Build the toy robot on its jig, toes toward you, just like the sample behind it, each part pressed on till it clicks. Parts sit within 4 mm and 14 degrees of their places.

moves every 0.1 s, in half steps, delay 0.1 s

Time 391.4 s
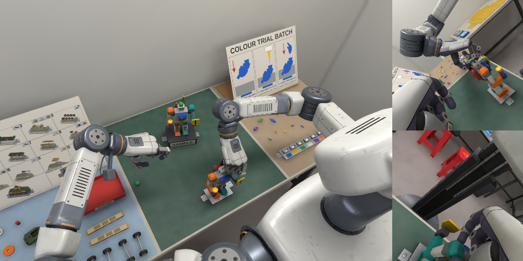C552 R540704367487599493551501414010t517529607i518563608m507545563r490543556l478542551e608662408 L476684359524597509409526467021t517478606i517428607m506456574r490460566l479461559e437654270

R500500500t500499500i500501500
R500502500t500496501i500503500
Rt500494500i500505500
Rt499492500i499508499m500499505r500498504l500499504
Rt499496499i499506499m500499506r500499504l500499503
Rm500500506r500498507l501498506
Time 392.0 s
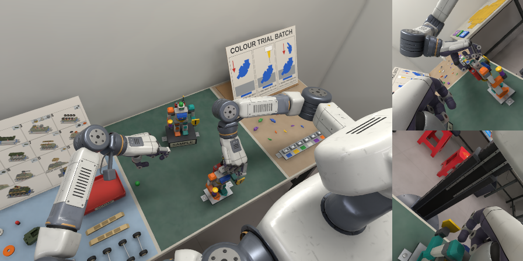C552 R540704367486599493551501414019t517523607i517569608m507545564r490542557l478541552e608662408 L476684359524597509409526467021t517478606i517428607m506456574r490460566l479461559e437654270

R502498501t500501499m500500506l501499503 L500502500t499501500i499499500
R502488501m500500505r500499505l500500503 L496510502499502502500
R503474502m500499504r500500502l500500502 L490520506497504505500t500501500
R505458503r500500502 L481534509498508508500
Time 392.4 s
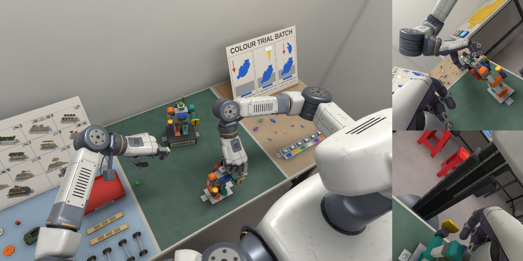C552 R540703367486599493551501414022t517521606i517573607m507544572r490540564l478540557e608662408 L476684359524597509409525467022t516479606i517427607m506456574r490460566l479461559e437654270

R506448506498502499500m500500501e507472509 L476546514498510508500
R510448515495514497500l501500501e515468509 L468562516497510510500
R515458525492526493500e533480508 L463574520496512514500
R518476532491532492500e542494504 L457582521498514515500
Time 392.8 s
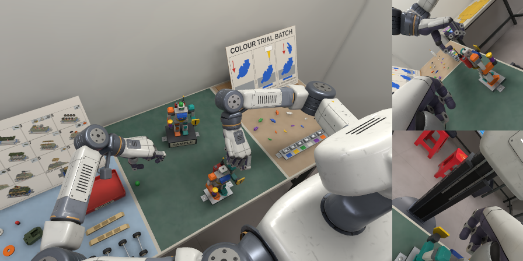C552 R541693368487599492548499412021t517522606i517573607m506543574r490540566l478539559e610656410 L470694361519598505406519473023t517479606i517427607m506456574r490460566l479461559e438657275

R518492536489534491500e546502501 L456584523498514515500
R517504538488534493500e549506499 L457586521496514514500
R519508539488534493500 L458586519496514514500
R521510540487534495500 L465576516499512513500
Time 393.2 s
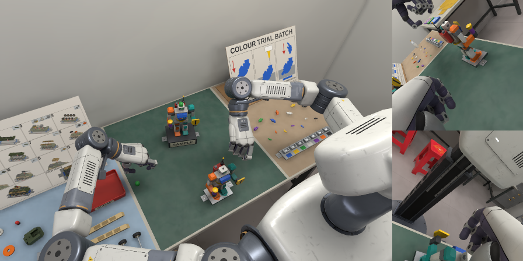C552 R545690375490599487524490404022t517522606i517573607m506544574r490540566l479539559e619656410 L461712366509600502402509482023t517479606i517427607m506456574r490460566l479461559e440662284

R520512540487534495500 L474568513500510512500e511512532
R522516541487534495500 L483556509499508509500
R521516543488534497500 L490546506500504507500
R522516541487534499500 L496536502
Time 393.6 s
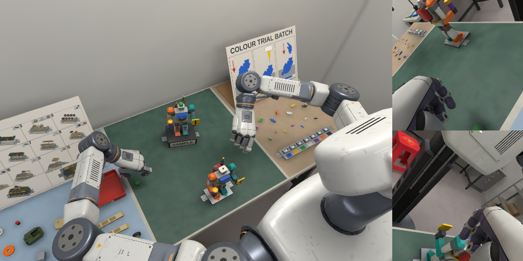C552 R550693384490597480499480402022t517522606i517573607m506544574r490540566l479539559e630658409 L454727368501600500401501490023t517479606i517427607m506456574r490460566l479461559e443666292

R522516541487534499500 L497524501
R522518541487534499500 L500512500
R521520543487534499500
R520518540487534502500e544504484
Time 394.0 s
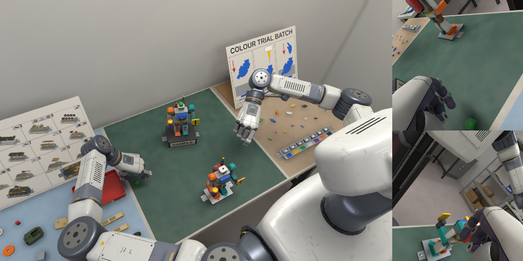C552 R554696393485595473474470408022t517522606i517573607m506544574r490540566l479539559e641661406 L454733369500600500400500491023t517479606i517427607m506456574r490460566l479461559e444668293

R522518538487534502500e544500484
R522518538486534504500e543502482
R520518537488534505500
R521518536488534505500
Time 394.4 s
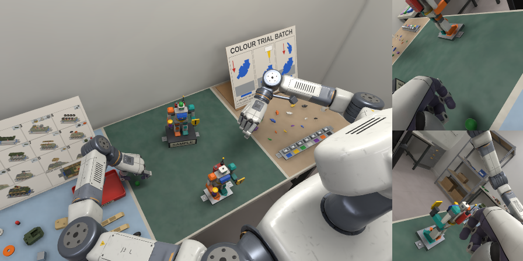C552 R558700401476592468453460421022t517522606i517573607m506544574r490540566l479539559e650661402 L454733369500600501400500491023t517479606i517427607m506456574r490460566l479461559e444668293

R518516532488534505500
R514514527490530506500
R511510521492524505500
R507504511495514504500
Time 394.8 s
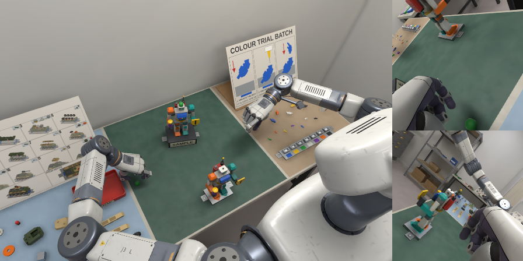C552 R562703408465588467437452439022t517522606i517573607m506544574r490540566l479539559e658663398 L454733369500600501400500490023t517479606i517427607m506456574r490460566l479461559e444668293

hold
hold
hold
L500524500498502499500t500495500i500505500
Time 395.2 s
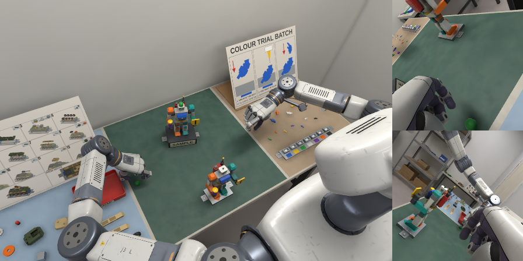C552 R563704409462587468434450444022t517522606i517573607m506544574r490540566l479539559e660663396 L454733369500600500400500490023t517479606i517427607m506456574r490460566l479461559e444668293

L498548499
R500502500 L499548497
L498532499t500499500i500500501
L500518500i500503499
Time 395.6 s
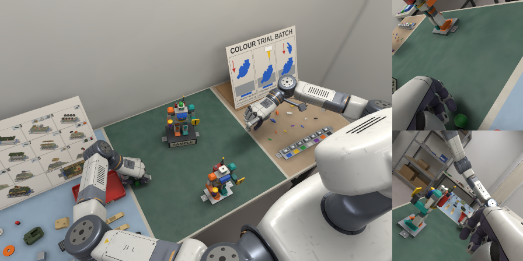C552 R563704409462587468434450444022t517522606i517573607m506544574r490540566l479539559e660663396 L453741368500600500400500491016t517475606i517431607m506456574r490460566l479461559e446671295

L502508501t500499500i500501500
L500504500t501498499i501504498l500499500
Lt501500500i500500501
Lt500500501
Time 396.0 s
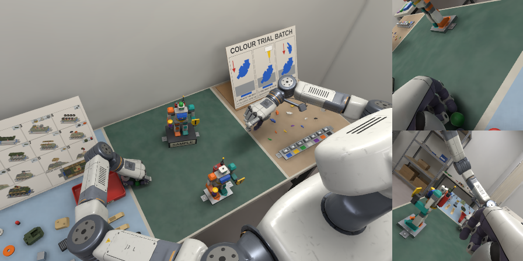C552 R563704409462587468434450444022t517522606i517573607m506544574r490540566l479539559e660663396 L454743368500600500400500491013t517473606i518434607m506456574r490460566l479461559e447672296

Lt500500501
Lt500496500i500504500
Lt500495499i500505500
Lt500495500
Li500505500
Li500505500
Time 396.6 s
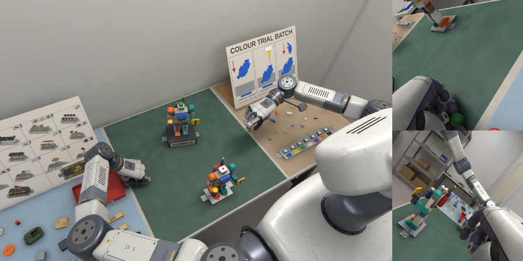C552 R563704409462587468434450444022t517522606i517573607m506544574r490540566l479539559e660663396 L454743368500600500400500491008t517469606i518438608m506456574r490460566l479461559e447672296

Lt500501499i500502499
Lt501496497i501505497m500500498r500499498l500500498
Lt501491495i502508495m500500497r500500497
Lt501490495i502509495m500500497r500500497l501500497
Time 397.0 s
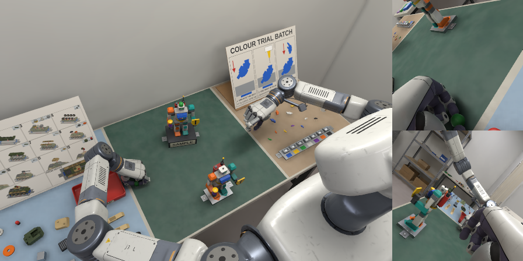C552 R563704409462587468434450444022t517522606i517573607m506544574r490540566l479539559e660663396 L453743368500600500400500491006t518469606i518440607m506456573r490460565l479460558e447672296

Lt501489496i502511495m500500497r500500497
Lm500500497r500500497l501499498
Lm500500497r500500497l500500498
Lt501489495i502512494m500500497r500500497l500500498
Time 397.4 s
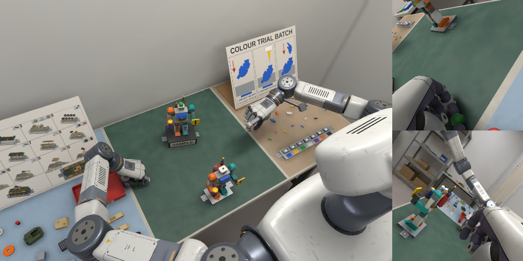C552 R563704409462587468434450444022t517522606i517573607m506544574r490540566l479539559e660663396 L453743368500600500400500491005t518468606i518440608m506456569r490460561l479460555e447672296

L500498500
L500488500m500500497r500499497l500499498
L500474500
L503456499
